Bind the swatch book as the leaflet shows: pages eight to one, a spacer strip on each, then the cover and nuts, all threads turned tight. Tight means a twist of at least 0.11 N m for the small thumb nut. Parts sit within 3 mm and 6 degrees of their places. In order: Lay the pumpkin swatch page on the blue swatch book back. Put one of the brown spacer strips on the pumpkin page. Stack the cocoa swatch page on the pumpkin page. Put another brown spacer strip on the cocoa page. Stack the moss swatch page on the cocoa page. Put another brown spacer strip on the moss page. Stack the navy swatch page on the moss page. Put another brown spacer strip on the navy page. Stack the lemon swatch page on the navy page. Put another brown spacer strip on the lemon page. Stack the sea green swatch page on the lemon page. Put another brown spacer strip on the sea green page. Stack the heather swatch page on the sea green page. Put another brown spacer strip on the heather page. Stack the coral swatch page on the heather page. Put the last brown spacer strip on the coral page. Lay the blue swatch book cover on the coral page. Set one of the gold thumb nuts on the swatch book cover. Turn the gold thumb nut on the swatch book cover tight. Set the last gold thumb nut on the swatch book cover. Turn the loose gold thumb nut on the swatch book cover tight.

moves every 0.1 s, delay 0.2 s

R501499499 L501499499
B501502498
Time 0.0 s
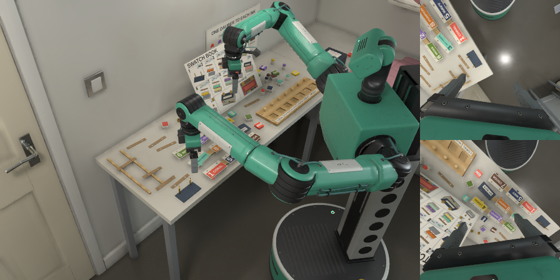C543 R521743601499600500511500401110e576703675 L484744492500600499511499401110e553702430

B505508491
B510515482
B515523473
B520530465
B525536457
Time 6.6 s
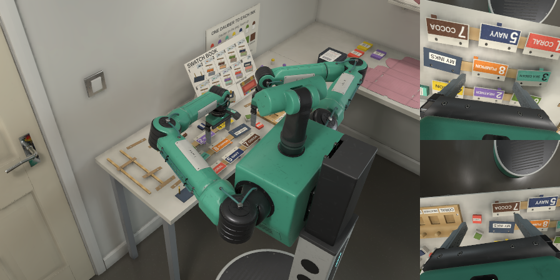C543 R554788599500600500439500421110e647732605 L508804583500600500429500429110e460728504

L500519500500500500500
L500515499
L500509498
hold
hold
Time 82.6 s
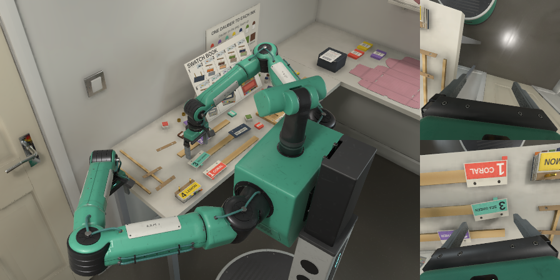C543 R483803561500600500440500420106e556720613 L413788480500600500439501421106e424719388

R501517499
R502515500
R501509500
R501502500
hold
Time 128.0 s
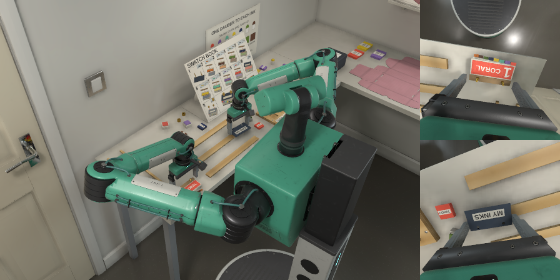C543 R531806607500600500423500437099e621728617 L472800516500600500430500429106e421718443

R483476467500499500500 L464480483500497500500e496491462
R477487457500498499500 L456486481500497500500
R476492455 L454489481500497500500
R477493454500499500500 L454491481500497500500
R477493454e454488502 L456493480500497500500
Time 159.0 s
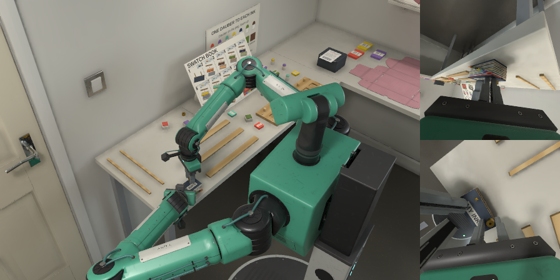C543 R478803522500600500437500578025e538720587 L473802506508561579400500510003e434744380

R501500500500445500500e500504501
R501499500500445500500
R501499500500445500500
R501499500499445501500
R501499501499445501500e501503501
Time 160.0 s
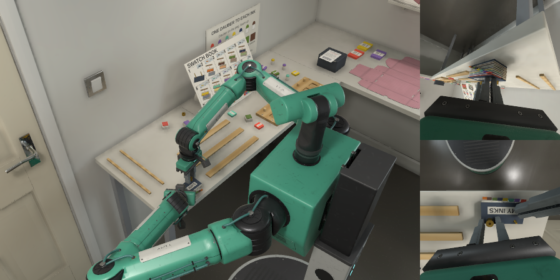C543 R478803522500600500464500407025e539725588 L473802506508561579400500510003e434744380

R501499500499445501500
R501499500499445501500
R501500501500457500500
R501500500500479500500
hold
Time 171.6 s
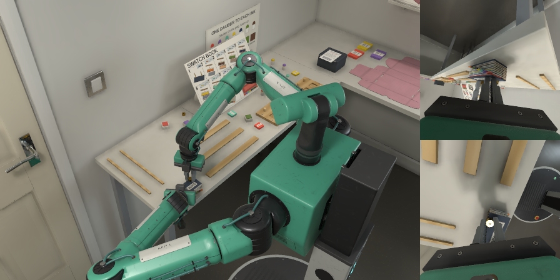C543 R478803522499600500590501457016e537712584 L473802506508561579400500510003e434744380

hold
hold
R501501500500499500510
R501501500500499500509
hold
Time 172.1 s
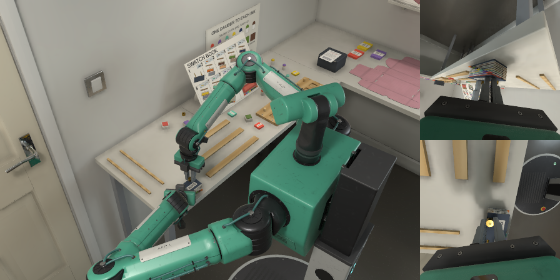C543 R478803522499600500588500452022e537712584 L473802506508561579400500510003e434744380

hold
R501498500500496500500
R501498500500477500500
R501499500500457500500
R501500501500448500500
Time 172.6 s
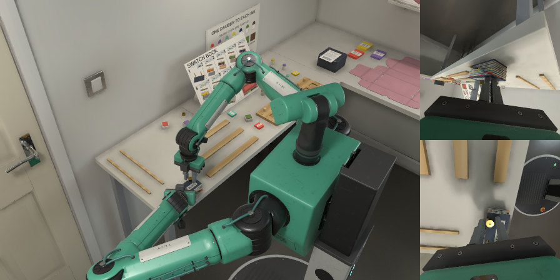C543 R477803522500600500591500459025e537713584 L473802506508561579400500510003e434744380

R501499501500447501500
R501499500500447501500e501507503
R501500500500446500500
R501499500499446500500
R501499500499446500500e501505502
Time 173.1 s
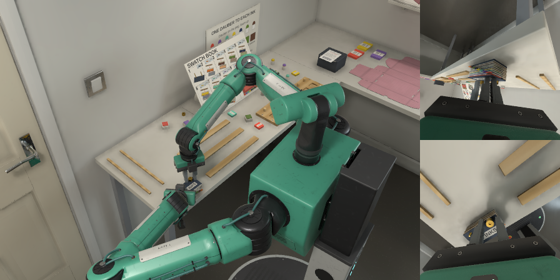C543 R477803522500600500579500562025e537717586 L473802506508561579400500510003e434744380

R501500500500446501500
R501499500500446501500
R502499500500446501500
R501499500500446500500
R501500500500446500500e500504501
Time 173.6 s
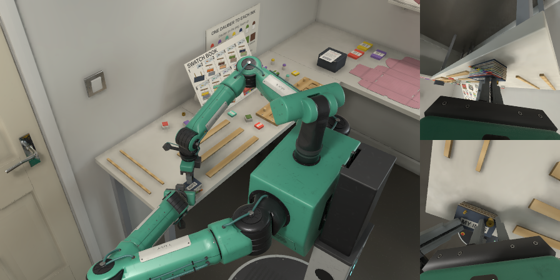C543 R478803522500600500488500599025e538720587 L473802506508561579400500510003e434744380

R501500500499446500500
R501499501499447500500
R501499501499450501500
R501499500500469501500
hold
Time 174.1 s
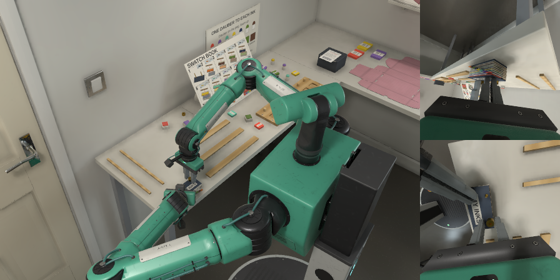C543 R478803522500600500414500551025e538723588 L473802506508561579400500510003e434744380

hold
R501499500500500500500
hold
R501500501500500500486
hold
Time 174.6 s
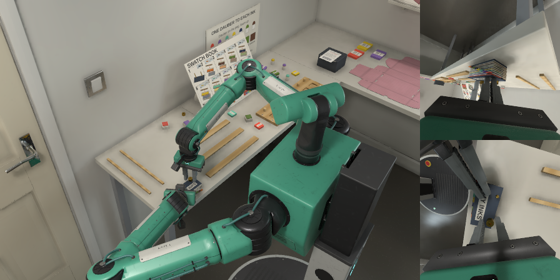C543 R478803522500600500406500534025e538723588 L473802506508561579400500510003e434744380

hold
hold
R501500500500504500493
R501500500500521500500e499495498 L501503500
R501500500500539500504
R501500500500547500500 L501504500
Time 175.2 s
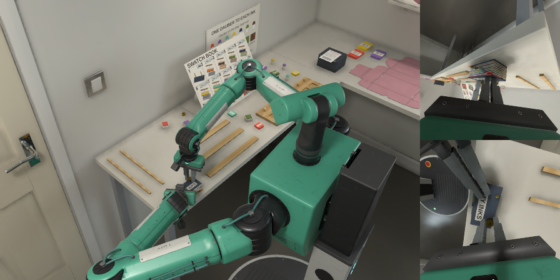C543 R478803522500600500408500540016e538722587 L473802507508561579400500510003e434744380

R501500500500548500500 L501505500
R501500500500549499500
R502501500500550499500
R502501500500550500500
R502501500500549500500e499494498
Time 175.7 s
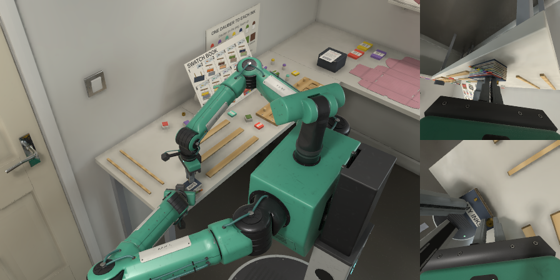C543 R477803522500600500473500596016e538721587 L473802507508560579400500510003e434745380

R501500500500549499500
R501500500500549499500
R501500500500549500490
R501500500501546500500
R501499501501528500500
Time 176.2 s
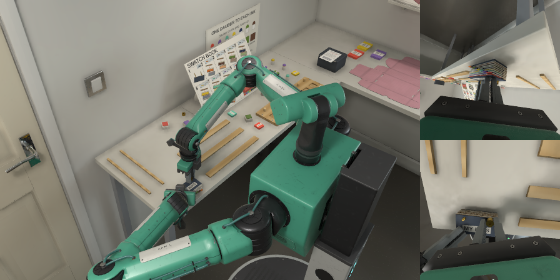C543 R478803522500600500569500572016e538718586 L473802507508560579400500510003e434744380

R501499501500510500504
hold
hold
hold
hold
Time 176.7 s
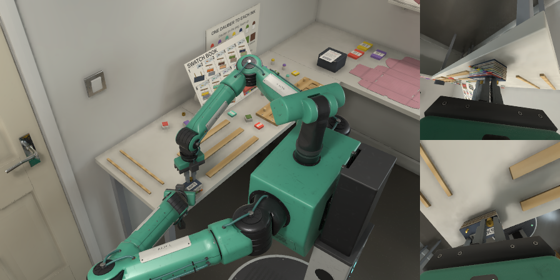C543 R478803522500600500585500553016e538717586 L473802506508560579400500510003e434744380

R501499501500522500500
R501499501500540500500e498493496
R501499500500529500500
R501499500500510500490
hold
hold
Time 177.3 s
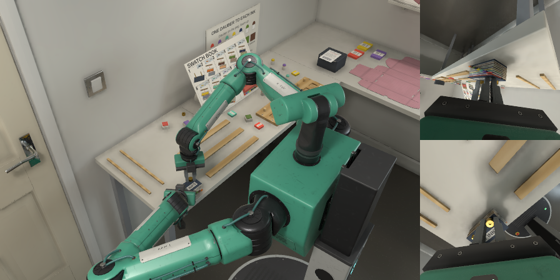C543 R478803522500600500599500517017e537715585 L473802507508560579400500510003e434744380

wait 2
R501499500500517500500
R501499500500534499500
R501499500500540499500
R501500500500539500500
R501500500500524500500
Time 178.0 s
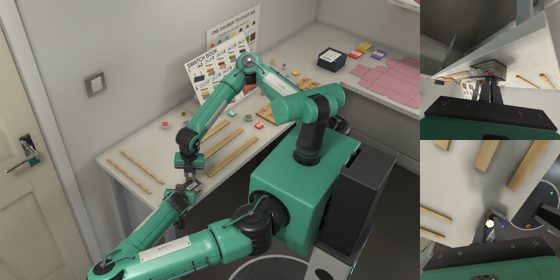C543 R478803522500600500597500476016e537714584 L473802507508560579400500510003e434744380

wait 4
R501500501
hold
hold
R501500501500500500512
hold
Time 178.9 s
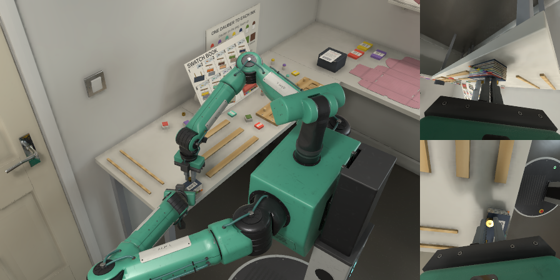C543 R478803522500600500590500457016e537713584 L473802506508560579400500510003e434744380

R501500501
hold
R501499500500488500500 L501501496
R501499500500466500500 L500495490
R501499500500450501500 L496486483498499501524
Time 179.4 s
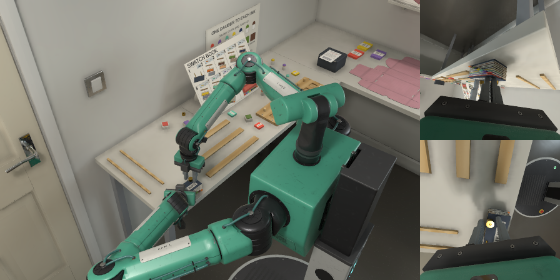C543 R478803522500600500593500463028e537714584 L473802506508561579400500510004e434744380

R501499499500446501500e500506502 L492478478498497501500
R502499499500445500500 L489480479496493500500
R501500500500445500500 L485489485493488500500
R501500501499445501500 L483496490491485500500e499493502
R501500501499446501500 L483498493491484499500e496493507
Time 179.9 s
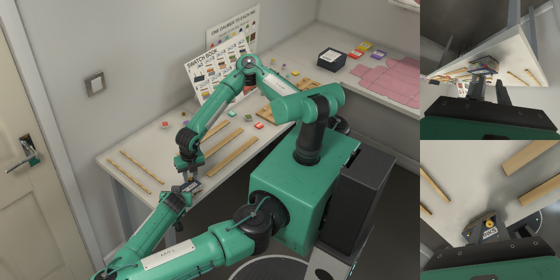C543 R478803522500600500575500566028e537717586 L466794495497567574400500496028e438737369

R502500500500446501500 L483498493491484499500e495495509
R501499500500445501500e499504500 L483498492492484499500e496494509
R501494500500457500500 L483499491492483498500
R501484500500478499500 L483499492492483497500
R500479512500489498508 L483498492492484497500
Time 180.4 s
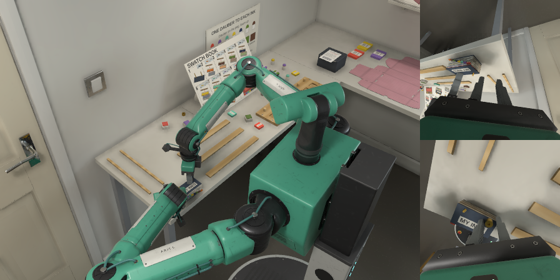C543 R478802522500600500494500600028e538719587 L456794491479579558406500465028e436733373

R499483531500488496500 L484497492492484497500
R498488547501485494500 L485497493492484496500
R497492554502484493500 L484498493492484495500
R497493555502483493500 L484498491493484495500
R497493555503482493500 L485498491493484495500
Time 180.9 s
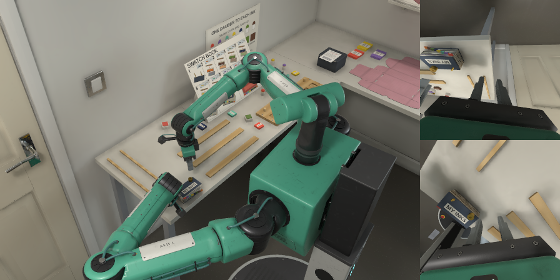C543 R476795540509600503472500596036e545717592 L447793487471587540420500440028e434730378

R497494556504482494500 L486497491494484494500e498492509
R496496557504482494500 L486497492494484494500
R496497557504483494500 L486497492494484494500
R496499557504483495500e501500501 L486497492495484493500
R495501557505482495500 L486497492496484493500
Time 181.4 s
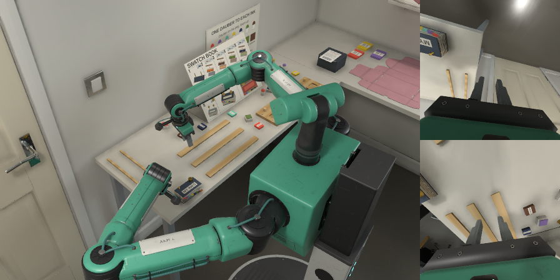C543 R473792574519597514439501579036e549718595 L438792482473595518444500417028e433727381

R495501557506482495500 L486497492496484493500
R495503557506482496500 L486497492496484492500
R495506557506482496500 L486497492497484492500
R494508557507482497500 L487497493498484492500
R494508556507482497500 L487497493498484492500
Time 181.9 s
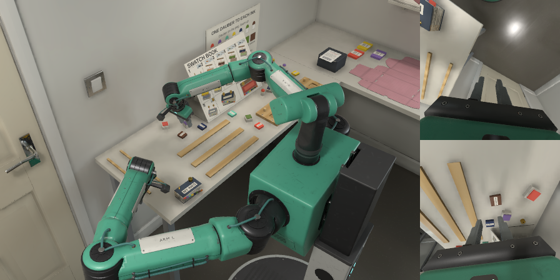C543 R470794606521593531416501555036e549719595 L429791478484599505472500404028e433726382

R494508555507482497500 L487497493498485492500
R493508554507483498500 L488497494499485492500
R494507547506485499500 L490497495499487493500
R496505534505488500500 L493497496500490495500
R497502520503493500500 L496498498500494498500
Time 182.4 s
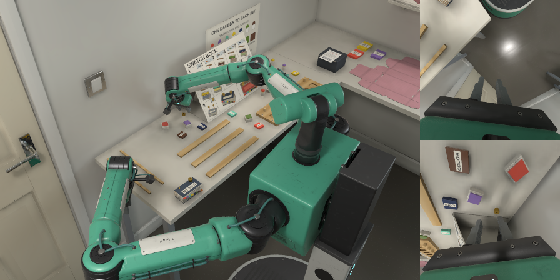C543 R467798635514588546404501527036e548724596 L422790474499600500499500400028e433727381

R499500507
L501499500500500500500
R501500499
hold
hold
hold
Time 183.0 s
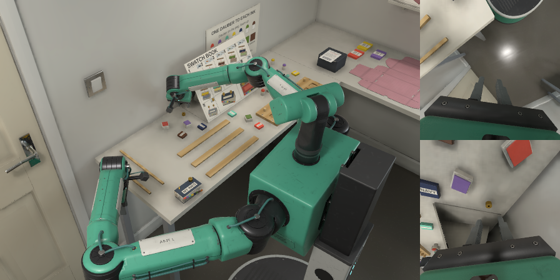C543 R466799638512587548403500523036e548726596 L421789474500600500503500400028e433727381

R501499499
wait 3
R501506500
R501514500500499501500
R501519501
R501518501
R501517500
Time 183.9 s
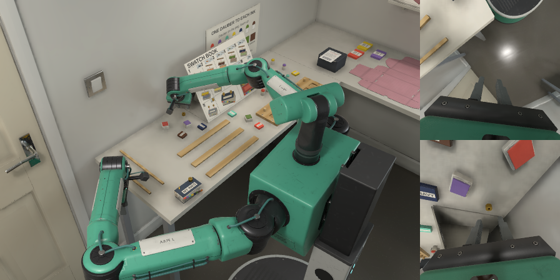C543 R466803638511587548403500523036e548729596 L421789474500600500503500400028e433727381

R501514499 L501499499
R502508499
hold
R501499500
hold
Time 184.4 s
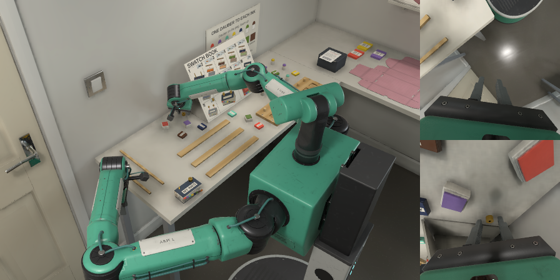C543 R466811638511587549403500523036e547732595 L421789474500600500503500400028e433727381

R501499500500500500475
hold
hold
hold
R501498499
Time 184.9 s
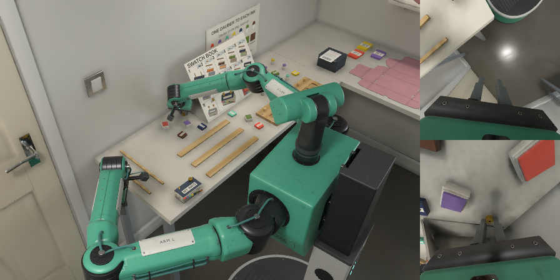C543 R466811638511587549403500523016e547732595 L421789474500600500503500400028e433727381

R501490499500500500494
R501479499
R501466496500497500500e504480501
R501459489500494500500e508472502
R502468472500493500500
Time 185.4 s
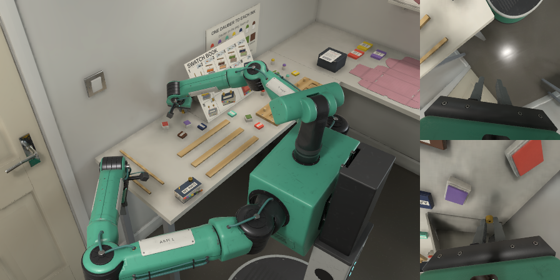C543 R465802638510587549402500521016e548727596 L421789474500600500503500400028e433727381

R502483455500492500500
R501491449500492500500
R501493447500492500500
R501494446500492500500
R502494446499492500500
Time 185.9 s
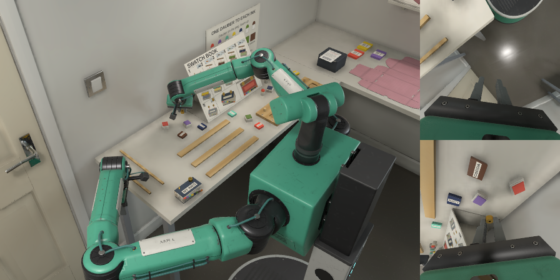C543 R466792615502586551400499506016e553715597 L421789474500600500503500400028e433727381

R502495446499492499500
R502497447500492499500
R501497447500492500500
R501498447499493500500
R502500446499493500500
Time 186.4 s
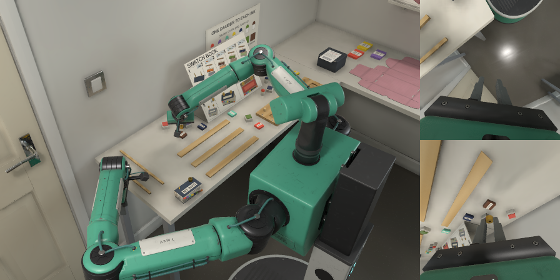C543 R466790582494586550401500489016e549710593 L421789474500600500503500400028e433727381

R502501446500492500500e481495484
R501502447500492500500
R501503447500492500500
R502504447499492500500
R502505447499492500500
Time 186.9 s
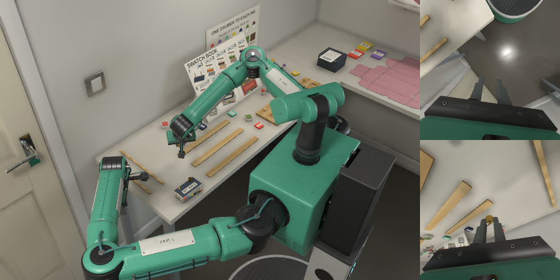C543 R466792553487586549404500474016e539708584 L421789474500600500503500400028e433727381

R502506447500492500500
R502506447500492500500
R502506449500492500500
R501505452499492500500
R501504462499494501500
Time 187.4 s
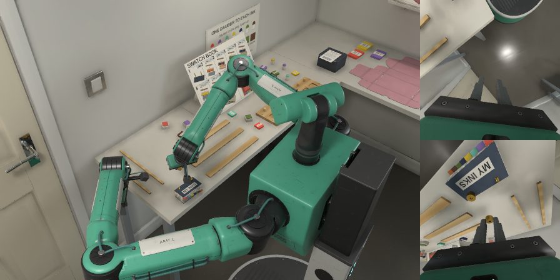C543 R466795523480586546409500459016e526710570 L421789474500600500503500400028e433727381

R502503475500496501500
R502501488500498500500
hold
R501499500
hold
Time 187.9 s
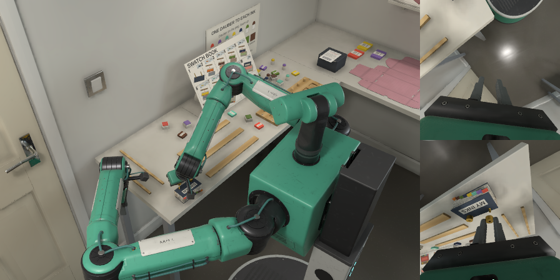C543 R466797514477586545411500455016e521712563 L421789474500600500503500400028e433727381

hold
R501500498
R500501497
R500501497
R501501497
R502502498
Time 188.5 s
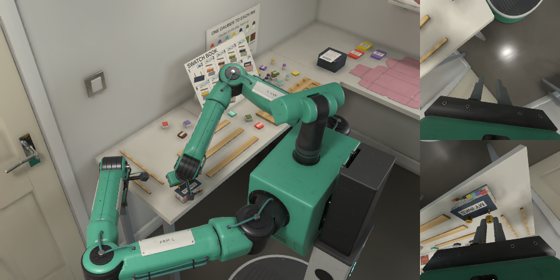C543 R466797513477586545411500455016e520713562 L421789474500600500503500400028e433727381

R501502500
R501502500
R502503500
R502503500
R501503500
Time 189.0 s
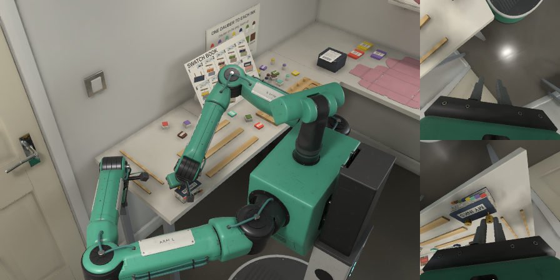C543 R466799512477586545411500455016e519714562 L421789474500600500503500400028e433727381

R501504500
R501503500
hold
R502500500
hold
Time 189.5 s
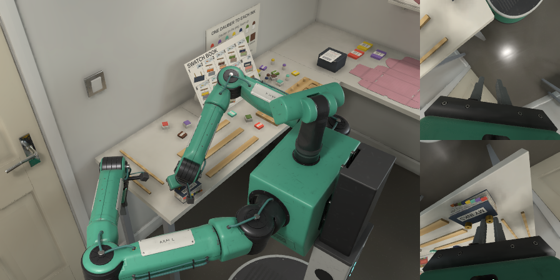C543 R466801512477586545411500455016e519715562 L421789474500600500503500400028e433727381

hold
R501500500499500500512 L505499503500497500500
L509498506500494500500
L514498510500490500500e497496511
R502499501 L517498513500487500500e496496515
L520498515500485500500e496496515
R501498500e500497498 L521498516500485500500
